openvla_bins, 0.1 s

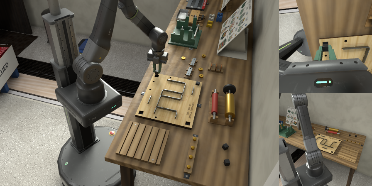R 102 -132 1610, 0 74 68, 95 20 -23, 19. Base. Camera 1039, 0 -73 -68

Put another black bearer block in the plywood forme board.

128 131 131 128 128 128 0 128 128 128
